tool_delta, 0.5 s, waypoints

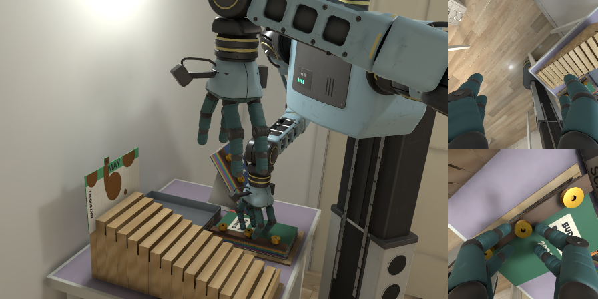R 116 600 1069, -1 100 0, -57 -1 82, 33, tips 19 -25 132, 19 24 131, -19 23 131, -19 -23 131. L 21 219 619, 0 100 0, -40 0 92, 112, tips 19 66 131, 19 -66 131, -19 -66 131, -19 66 131. Base. Camera 663, 2 33 94, 100 -6 0

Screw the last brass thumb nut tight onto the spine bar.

R511517501501501358501t500499500i500501500m500500500r500499500 L500500500500500500500 B500500500
